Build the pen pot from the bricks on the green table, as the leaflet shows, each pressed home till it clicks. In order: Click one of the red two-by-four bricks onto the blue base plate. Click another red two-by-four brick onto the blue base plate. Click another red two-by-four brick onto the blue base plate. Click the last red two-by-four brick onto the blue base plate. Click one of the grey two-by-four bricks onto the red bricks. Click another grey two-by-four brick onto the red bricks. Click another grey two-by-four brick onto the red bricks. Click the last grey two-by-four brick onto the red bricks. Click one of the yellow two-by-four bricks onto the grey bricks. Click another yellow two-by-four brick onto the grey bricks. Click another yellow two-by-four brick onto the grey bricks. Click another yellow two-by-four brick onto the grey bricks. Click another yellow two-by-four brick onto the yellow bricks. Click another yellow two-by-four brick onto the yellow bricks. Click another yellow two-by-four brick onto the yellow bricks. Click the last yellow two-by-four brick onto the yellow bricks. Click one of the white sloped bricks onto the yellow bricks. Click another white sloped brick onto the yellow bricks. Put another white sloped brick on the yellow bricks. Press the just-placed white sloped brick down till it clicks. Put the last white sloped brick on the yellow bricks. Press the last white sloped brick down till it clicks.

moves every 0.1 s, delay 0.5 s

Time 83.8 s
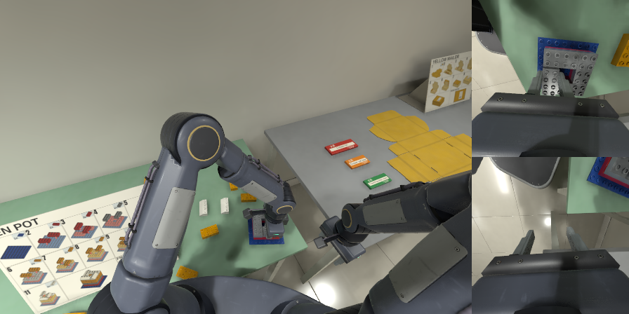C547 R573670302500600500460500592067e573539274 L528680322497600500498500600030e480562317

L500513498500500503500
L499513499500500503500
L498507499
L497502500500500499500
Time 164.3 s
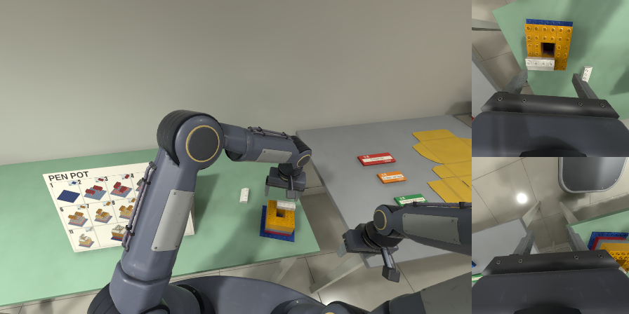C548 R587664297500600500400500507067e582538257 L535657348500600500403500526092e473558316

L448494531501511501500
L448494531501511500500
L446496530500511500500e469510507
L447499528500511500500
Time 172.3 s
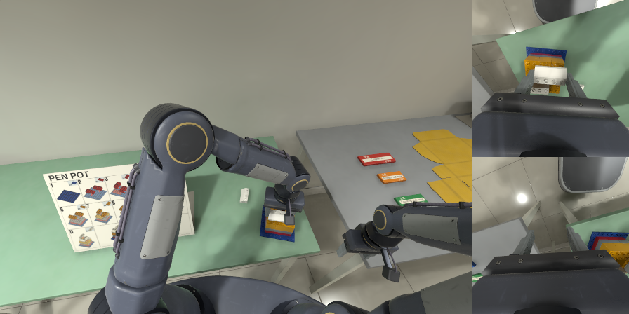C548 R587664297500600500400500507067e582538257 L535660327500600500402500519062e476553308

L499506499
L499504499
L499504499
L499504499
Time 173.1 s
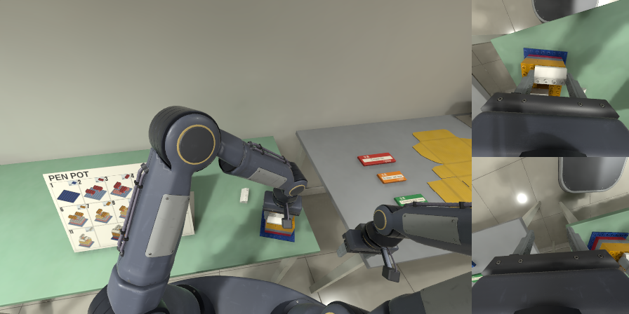C548 R587664297500600500400500507067e582538257 L535666327500600500402500519062e479555310

L497512497
L497510498
L498506498
L498501499
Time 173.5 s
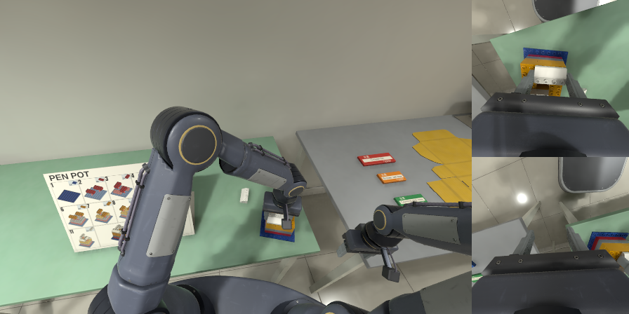C548 R587665297500600500400500507067e583538258 L535667327501600501402501519062e479556310

L498500499
hold
hold
hold
L499499499499499501520
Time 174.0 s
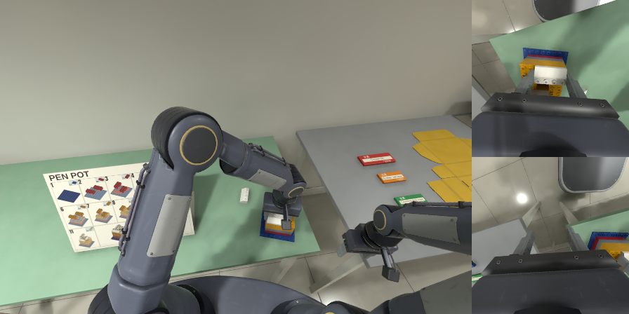C548 R587665297500600500400500507067e582538258 L535667327501600501402501519062e479555310

hold
L499499499
hold
L499497499
L499494499
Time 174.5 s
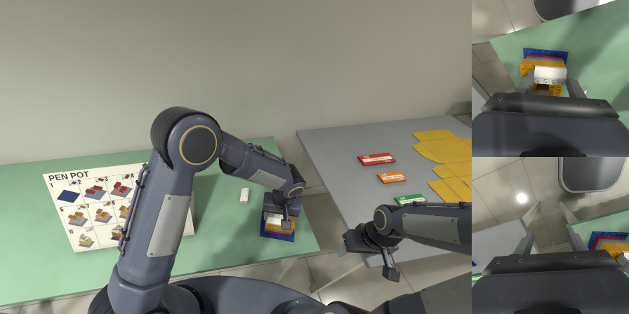C548 R587664297500600500400500507067e582538257 L535667327500600500402500519062e479555310

L499486499
L497479503
L485478518
L471483534
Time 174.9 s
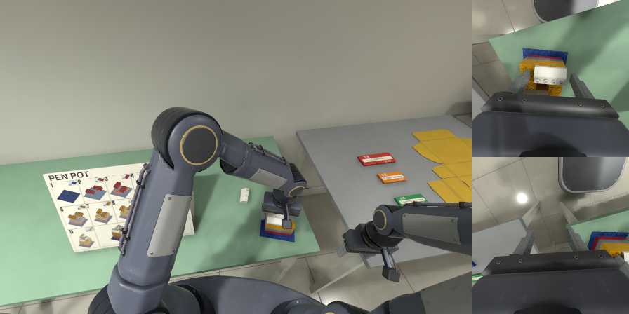C548 R587664297500600500400500507067e582538257 L534667327500600500402500518082e479555310

L463496544500499500500
L463510545
L464525543500499500500
L468535538
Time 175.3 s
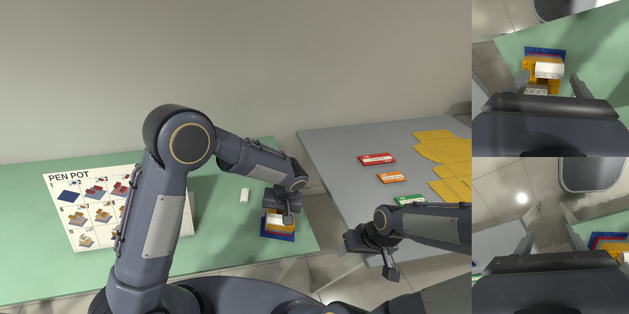C548 R587664297500600500400500507067e582538258 L532660330500600500402500518082e474553309

L474540531501499500500
L480541523501499500500e497527523
L489532513
L495521505
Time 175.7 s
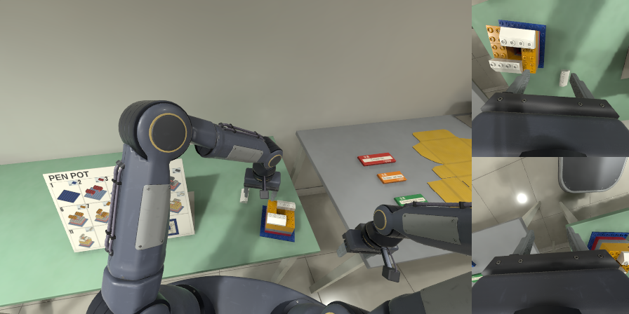C548 R587664297500600500400500507067e582538257 L517663350500600499401500517082e465556316

L498510500
hold
hold
hold
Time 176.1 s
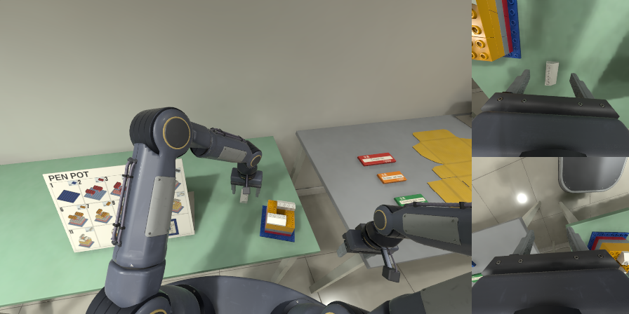C548 R587664297500600500400500507067e582538257 L509680360500600499401500516082e464567325

L500512500500500500460
L500523500500500500460
L499517499500500500460
L499505499
L499499499501500500460
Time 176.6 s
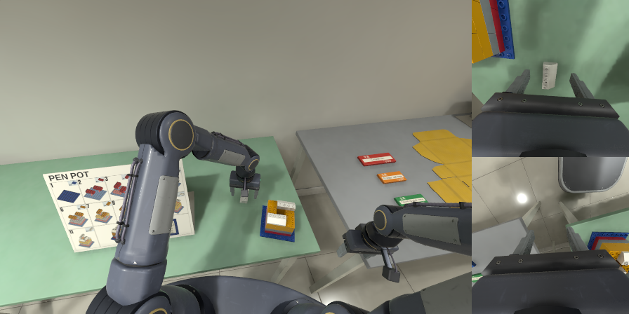C548 R587664297500600500400500507067e582538257 L508683361500600500401500516082e464569326

L500499500500500500460
L500499500500500500460
L499500499500500499463
hold
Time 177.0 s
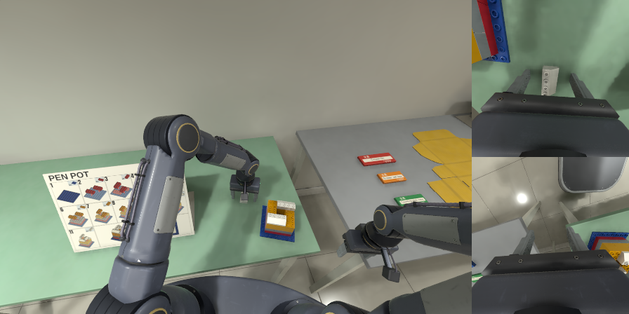C548 R587664297500600500400500507067e582538257 L508689361500600500401500516067e466573328

L499498499500500500500
L500491499
L501480499
L503464495
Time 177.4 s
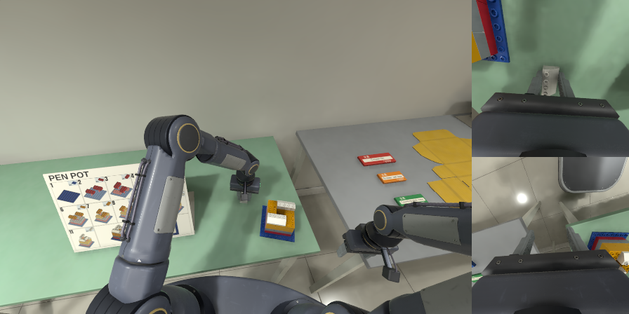C548 R587664297500600500400500507067e582538257 L508689361500600500401500516031e466572329

L508452490
L517450482
L525456474500501500500
L532464466
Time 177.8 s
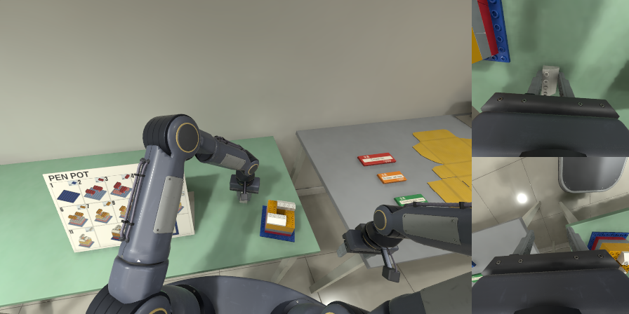C548 R587665297500600500400500507067e582538257 L508686361500600500401500516031e465570327

L535473463500501500500
L534485464e517494488
L531495468499501500500
L519506479
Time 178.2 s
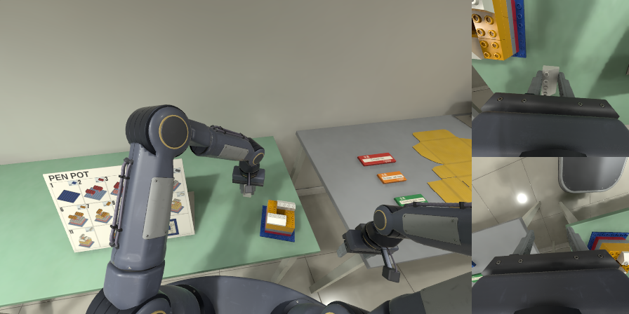C548 R587664297500600500400500507067e582538257 L514667355500600500401500516031e465558318

L508511491
L501508497
L499502499
hold
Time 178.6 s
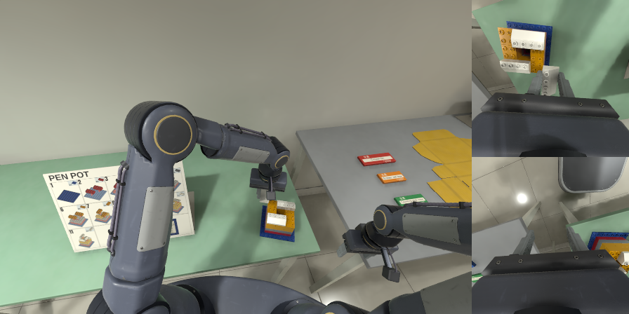C548 R587664297500600500400500507067e582538257 L529658340500600500402500518031e472554312

hold
L499503501
L498507502
L498510501
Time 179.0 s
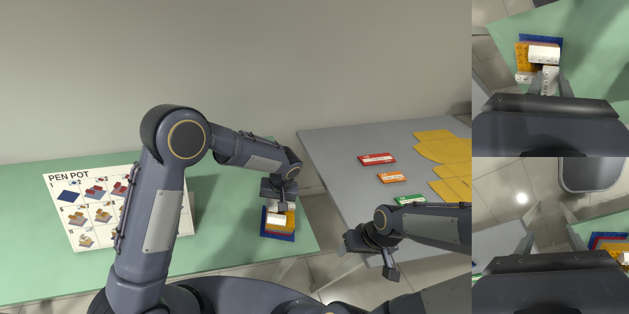C548 R587664297500600500400500507067e582538257 L532661336500600500402500518031e474555312

L499510499
L500508498
L501507497
L500505497
L499504498
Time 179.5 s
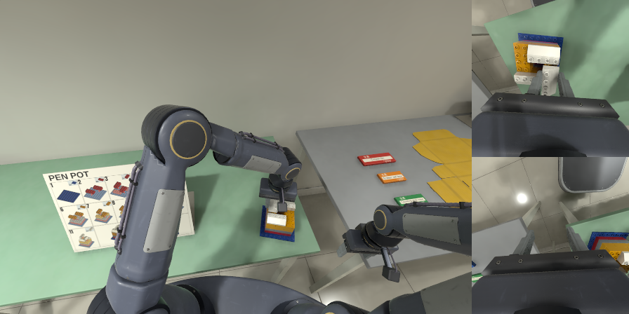C548 R587664297500600500400500507067e582538257 L532663337500600500402500518031e475557313

L499504498
L499505498
L499504499
L499502499
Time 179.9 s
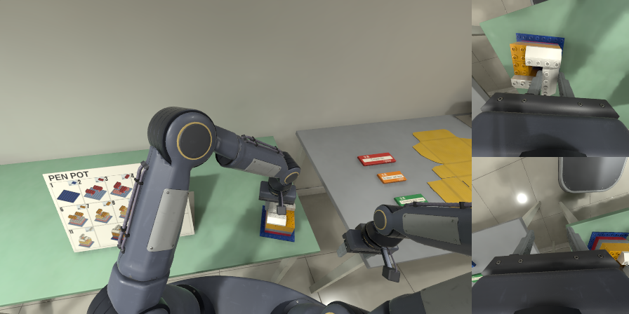C548 R587664297500600500400500507067e582538257 L532667336500600500402500518031e477558314

hold
hold
L499501499500500500513
hold
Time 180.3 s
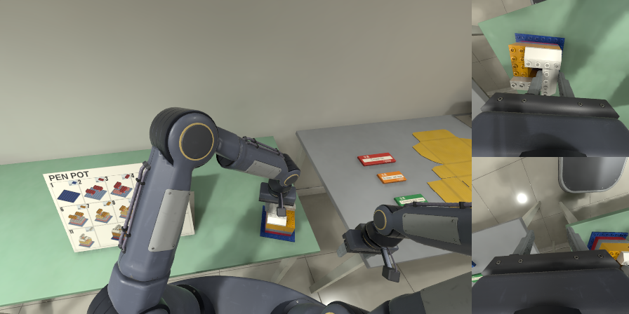C548 R587664297500600500400500507067e582538258 L532667336500600500402500518031e477558314

L499500499
hold
L499497499
L499494499
L499485499
L498478501
L489484507
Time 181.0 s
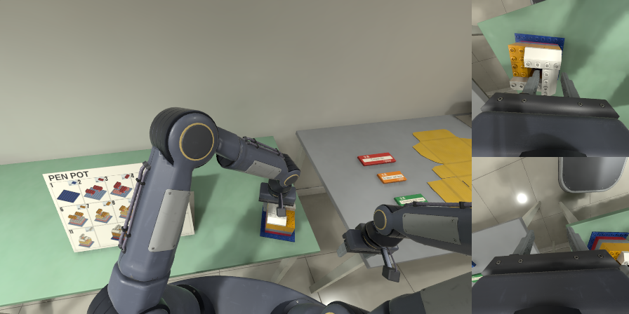C548 R587664297500600500400500507067e582538257 L532668336500600500402500518044e477558314

L481493513
L485501510
L494505503
L496510499
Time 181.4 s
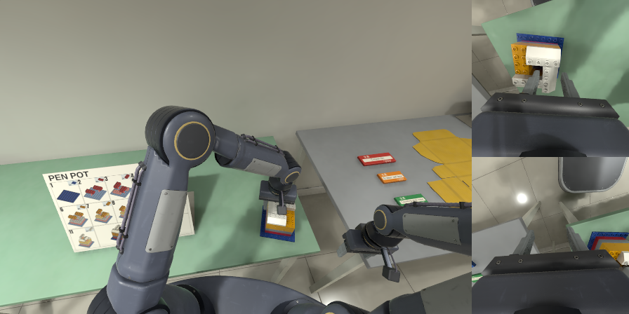C548 R587664297500600500400500507067e582538257 L532662336500600500402500518044e475556312

L494512499
L493512499
L491515498
L491514498
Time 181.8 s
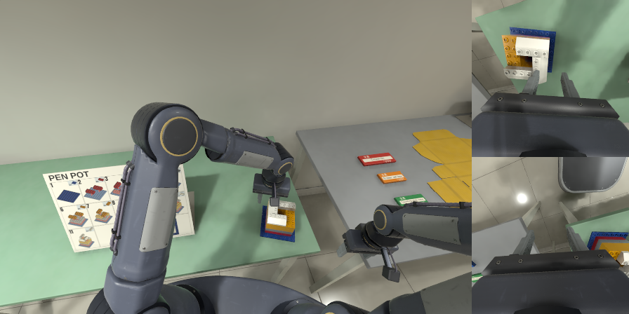C548 R587664297500600500400500507067e582538257 L527662340500600500402500518044e471555313

L491513498
L495507498
L499501499
L500500499
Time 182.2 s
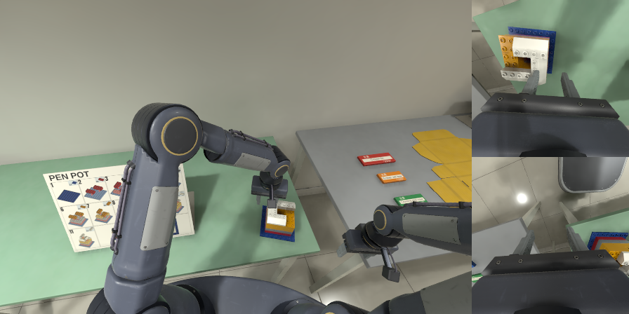C547 R587665297500600500400500507067e582538258 L527664341503600501402503518044e470555314

L500500499
hold
hold
L497491498500500501522
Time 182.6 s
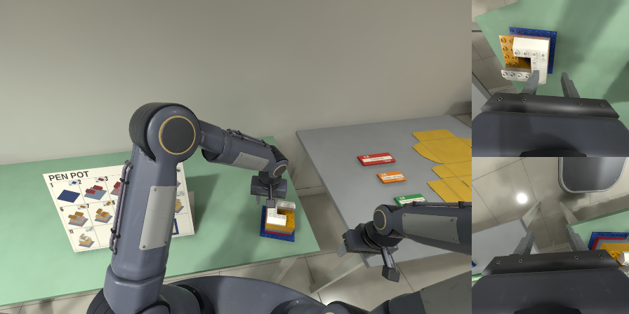C548 R587664297500600500400500507067e582538258 L527663341502600500402502518044e470556314

L491484496
L472486489
L452494482
L442501478
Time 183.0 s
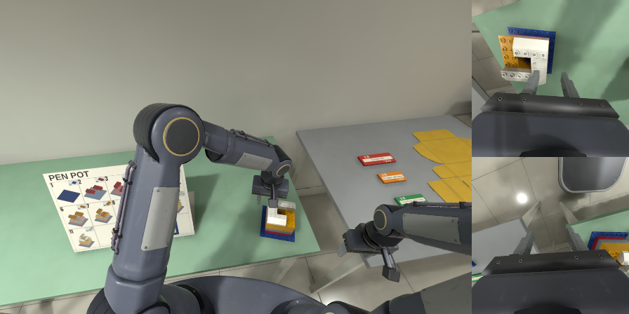C548 R587664297500600500400500507067e582538257 L527663340500600500402500518043e472556314

L442506478e462486486
L440509478
L442510478
L440510477500499500500
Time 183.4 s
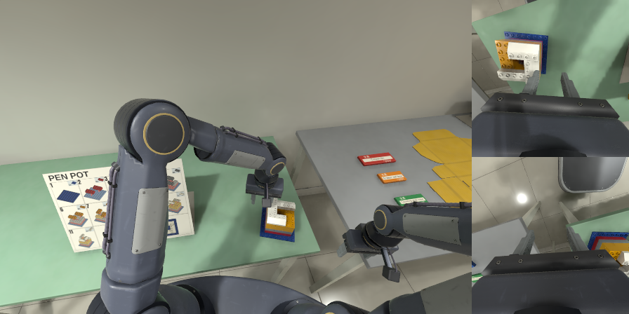C548 R587664297500600500400500507067e582538257 L515659336500600500402500518058e462549309

L442509478
L442509478
L442509478
L442509478
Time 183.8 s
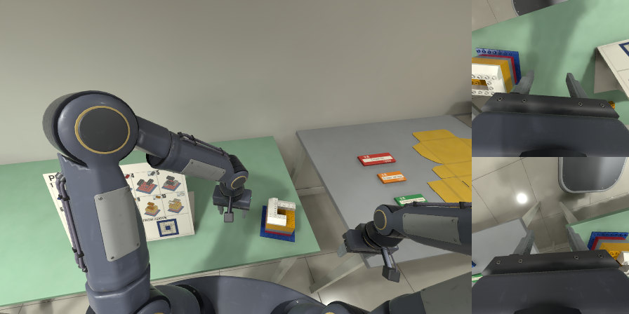C548 R587664297500600500400500507067e582538257 L490662327500600500402500518065e446544302

L442509478
L441509478
L440510478500499501500
L441510478
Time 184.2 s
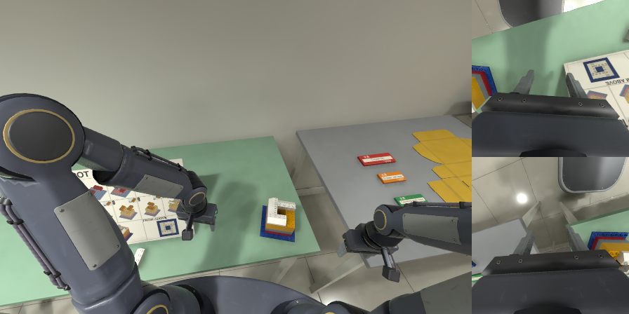C548 R587664297500600500400500507067e583538257 L465667318501600500402501517065e433541293

L444511478
L449516481
L455520484
L471520490
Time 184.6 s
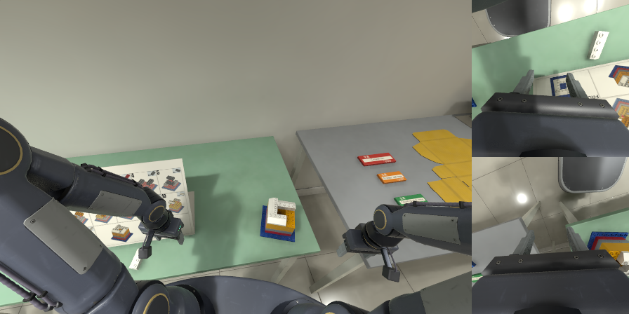C548 R587664297500600500400500507067e583538258 L439671309501600500401501517065e423540283

L488516496
L496508499
L499502500
hold
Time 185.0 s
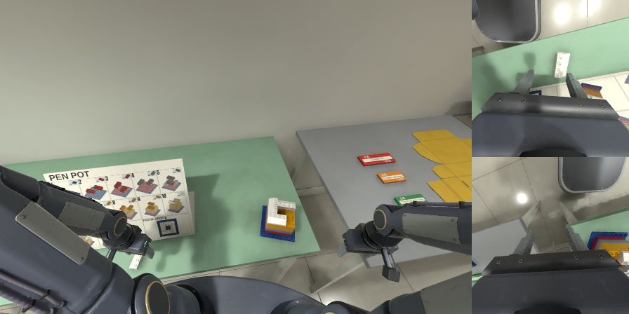C548 R588664297500600500400500507067e583538258 L417678301501600500401500517065e415543282

hold
hold
hold
hold
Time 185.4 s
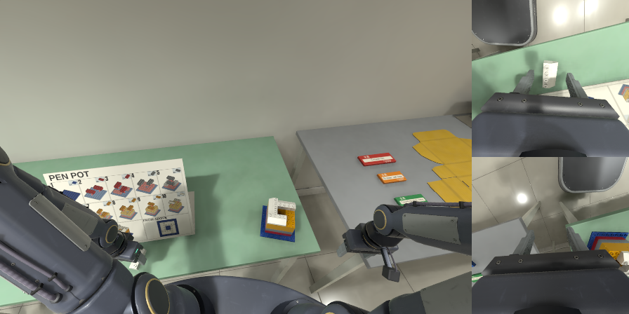C548 R588664297500600500400500507067e583538258 L414682300500600500401500517065e413547288

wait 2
L500500499500494500500
L500500499500488500500
L500500499500480500500
L501499499500472500500
L500499499500467500500
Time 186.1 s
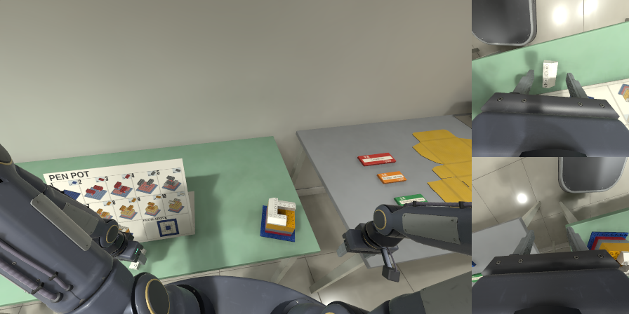C548 R588664297500600500400500507067e583538258 L414682300500600500401500517065e413546288

L500500499500467500500
L500500499500467500500
L500499499500467500500
L500499499500467500500
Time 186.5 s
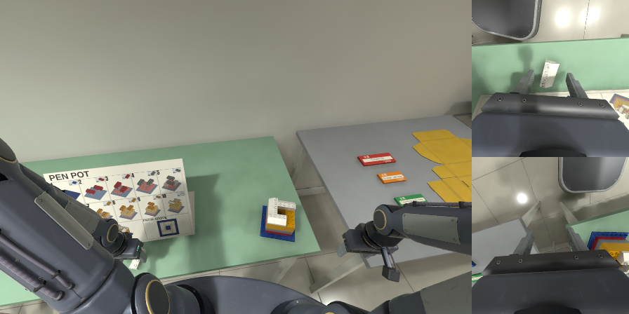C548 R588664297500600500400500507067e583538258 L414683300500600500401500487065e414546289

L500500499501467500500
L500500499501467500500
L500500499500467500500
L500499499500468500500
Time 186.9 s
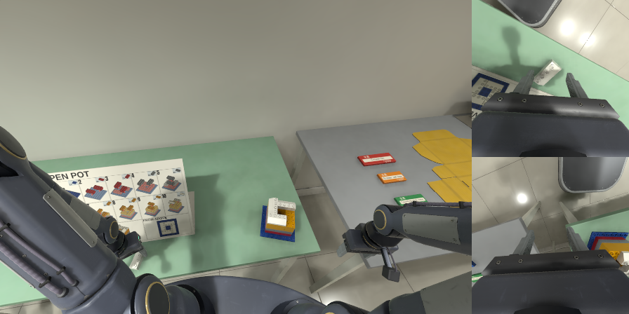C548 R588664297500600500400500507067e583538258 L414683300500600500419500441065e416546291

L500499499500467500500
L500500499500467500500
L500500499500467500500
L500499499500467500500
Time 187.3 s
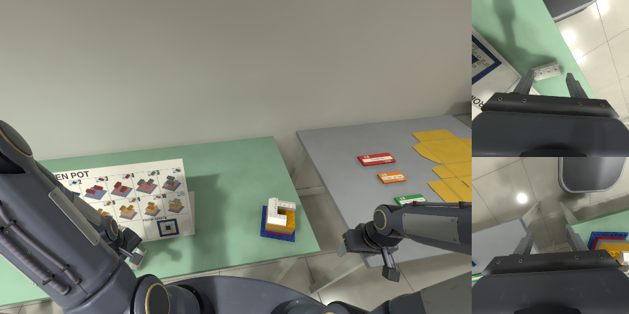C548 R588664297500600500400500507067e583538258 L414683300500600500458500409065e418546293

L500499499501467500500
L500500499501468500500
L500500498500468500500
L500499499500467500500
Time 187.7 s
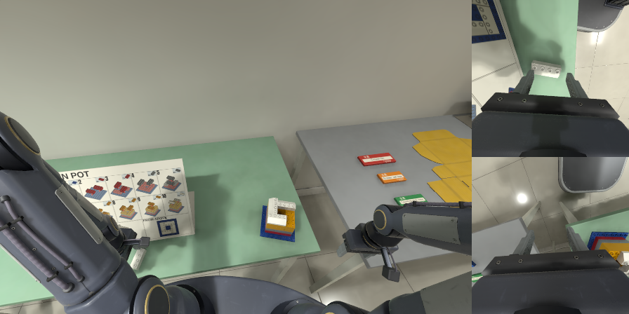C548 R588664297500600500400500507067e583538258 L414683300500600500507500400065e419546294

L500499499500467500500
L500500499500467500500
L500500499500468500500
L500499499501470500500
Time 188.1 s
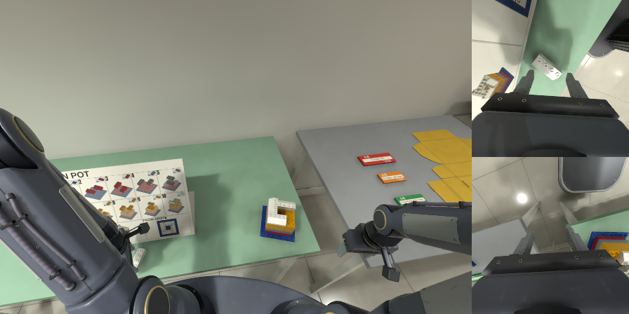C548 R588664297500600500400500507067e583538258 L414683299500600500555500416065e420546295

L499499499501474500500
L499500499500480500500
L500500499500488500500
L501499499500495500500
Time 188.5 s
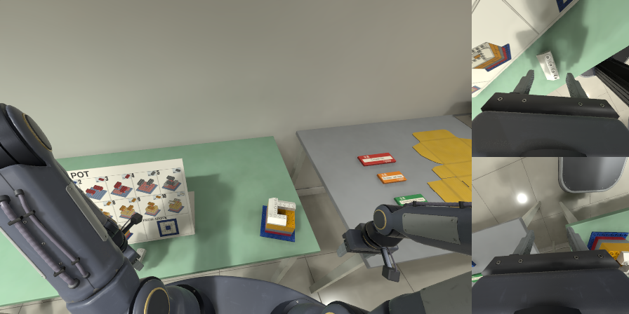C548 R588664297500600500400500507067e583538258 L414683299500600500589500454065e422546297

L500499499
hold
hold
L500513499500500500460
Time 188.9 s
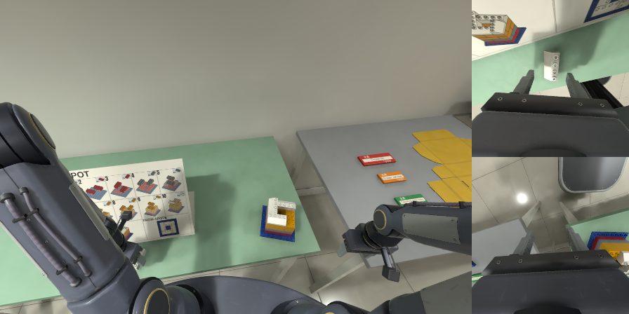C548 R588664297500600500400500507067e583538258 L414683299500600500598500482065e423546297

L501523498500500500460
L500518498500499500460
hold
L501499500501500500500
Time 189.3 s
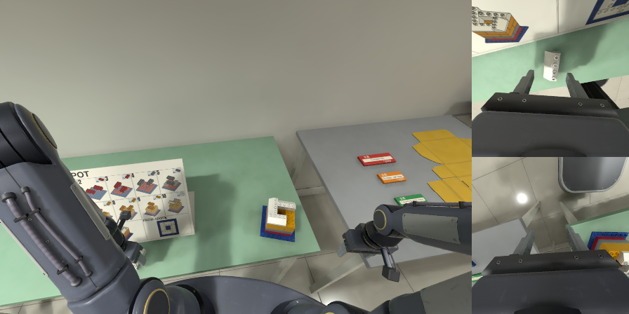C548 R588664297500600500400500507067e583538258 L414683299500600500599500483065e423546297

L501499499
hold
L500500499500500499460
L500499500500500500464
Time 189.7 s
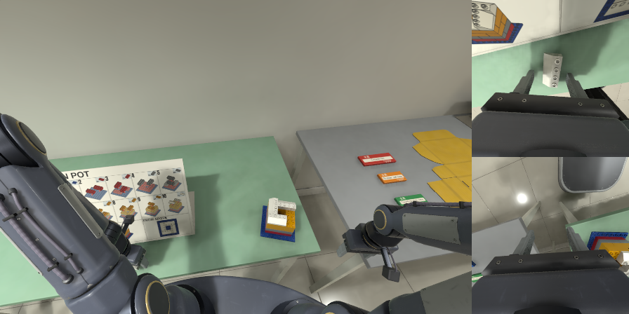C548 R588664297500600500400500507067e583538257 L414689299500600500599500484065e413552299

L500498499
L500490499500501500500
L501480499
L507474502500504500500e537477490
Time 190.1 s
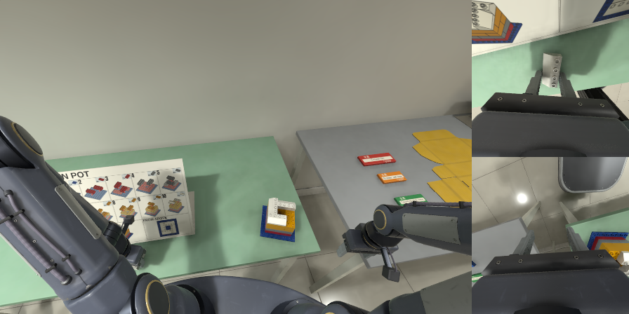C548 R588664297500600500400500507067e583538258 L414689299500600500599500484031e412552299

L511471503500507500500e540476484
L512471503500509500500e539477479
L519473506500513500500e534480474
L532477511499522500500e530484474
